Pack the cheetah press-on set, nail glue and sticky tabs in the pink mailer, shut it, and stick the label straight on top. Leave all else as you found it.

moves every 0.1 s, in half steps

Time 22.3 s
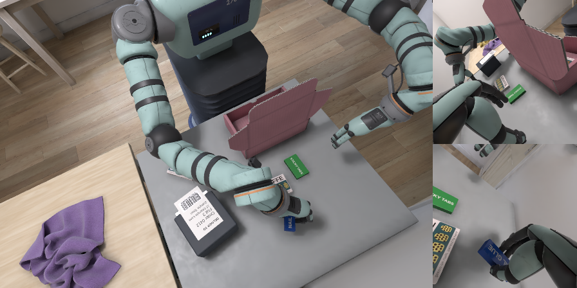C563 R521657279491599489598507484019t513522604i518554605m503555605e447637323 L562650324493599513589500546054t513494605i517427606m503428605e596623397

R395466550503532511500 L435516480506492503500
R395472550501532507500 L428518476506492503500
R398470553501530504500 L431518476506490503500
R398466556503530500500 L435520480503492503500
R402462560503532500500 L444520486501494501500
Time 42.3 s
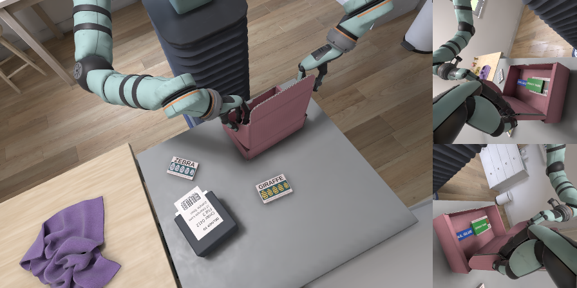C563 R496635329520594474577501564001t513530604i517540604m504546603e409608357 L542635352507594467598500519003t512472604i517461603m503452605e582593438

R515498516497556497500i500495498 L479498498497442500500t502487496i500503499m500504499
R513498518494552497500t501511496 L477500500493446499500
R510500518492548494500i500493497 L477500503489452497500
R507502518489542491500e494532520 L479502507486458497500
R504504521486530489500 L482504510484468496500m500502499
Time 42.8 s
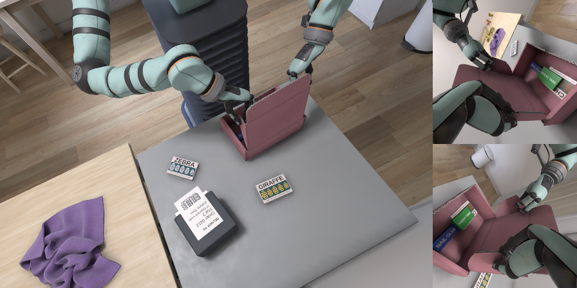C563 R499636333509592462598500522001t513530604i518541604m504547603e405613361 L538635352524592468578501562001t512471604i518461603m503454605e584591441

R503504520486522489500i499494497 L484504510484478496500t502487496
R501502513492512494500t501512496 L489502506489488497500
L494500503
R501498504
hold
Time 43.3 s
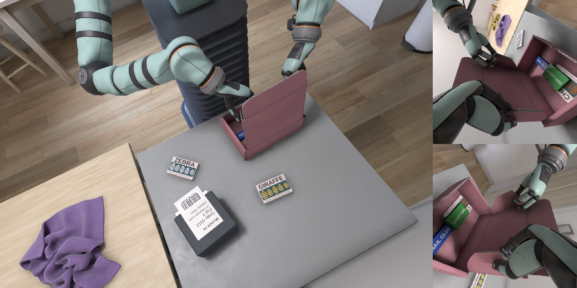C563 R499636335509589455599496512001t513530604i518541604m504547603e404618364 L536636353530588464571504570001t512471604i518461603m503454604e584595443

R500498503 Li499504498
L497500500500498500500
L496498499501488501500
L493498496503478503500
L492498494500478503500
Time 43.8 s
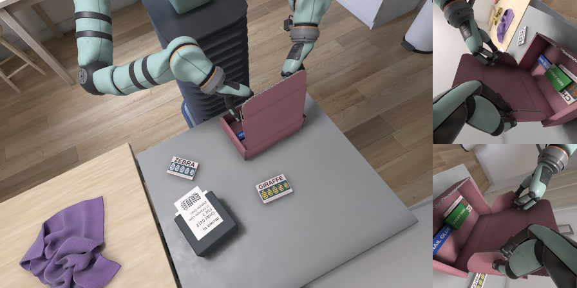C563 R499636335509589455599496512001t513530604i518541604m504547603e404618364 L536636353532589468565504576000t512471604i517461603m503454604e583596441

L492498494499482501500t503488496
L493498493499486501500m500499500
L494498494499488501500
Lt504488496
hold
